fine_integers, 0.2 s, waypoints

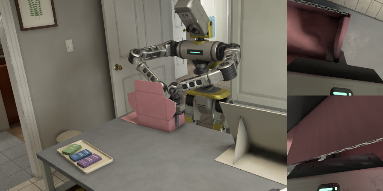R 483 -106 883, 54 -17 -83, 28 96 -1, 2. L 463 97 888, 0 0 -100, -3 100 0, 10. Base. Camera 1630 1032 1561, -67 -67 -31, -68 72 -9
48309,-10601,88298,3595,25210,-1268,218,46348,9748,88794,518,-31387,38,979,0,0,0

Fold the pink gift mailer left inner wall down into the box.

48386,-10913,87554,3710,25115,-1148,0,46426,9629,87990,291,-31408,106,859,8,-9,-2
